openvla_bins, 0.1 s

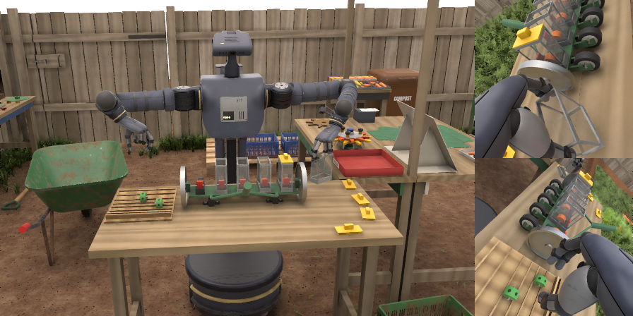R -380 -37 1722, 1 95 33, 100 -3 6, 42, tips 15 18 124, 24 75 125, 6 75 125, -10 40 66, -21 39 60. L 358 -8 1865, 1 94 33, 77 -22 60, 82, tips 15 1 125, 24 -96 125, 6 -96 125, -10 -41 57, -22 -41 53. Base. Camera 750, -1 -94 -33

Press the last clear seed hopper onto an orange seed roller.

128 128 128 128 128 128 110 128 128 128 128 128 128 128 128 128 128 128 128 128 128 128 121 112 121 128 123 126 177 128 128 128 128 128 128 128 128 128 128 128 128 128 128 128 128 128 128
